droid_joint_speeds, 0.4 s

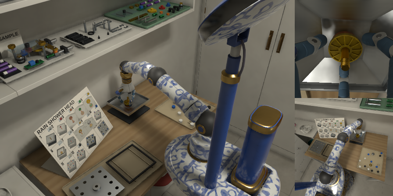R joints 6 66 -14 47 14 68 10, 683 -120 82, 0 1 -100, 90 -44 0, 61, tips 0 -37 147, 35 19 147, -33 20 147. Torso joints 577. Base. Camera -332 851 1118, 53 -61 -59, -76 -65 -2

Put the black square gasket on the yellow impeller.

[0.00, -0.08, -0.01, -0.02, -0.01, 0.10, 0.01, 0.57, 0.000, 0.000, 0.000, -0.003, -0.001, 0.000, 0.000, 0.000, 0.000, 0.000, 0.000, 0.000, 0.000]
